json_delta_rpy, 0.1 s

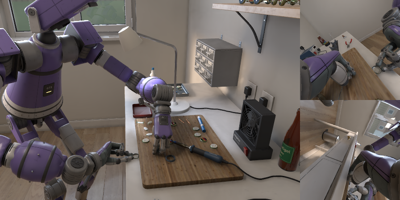R 521 21 767, 59 76 -26, -77 63 7, 0, tips 13 39 124, 16 58 126, 6 44 72, -10 40 63. L 603 87 790, -3 -12 -99, -71 70 -6, 0, tips 15 -50 115, 26 -47 125, 4 -46 122, -10 -42 60. Camera 1049 -498 1316, -58 71 -40, 78 63 -1

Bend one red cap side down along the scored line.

{"right": {"middle": {"middle_x": 0.0, "middle_y": 0.0, "middle_z": -0.9}}}
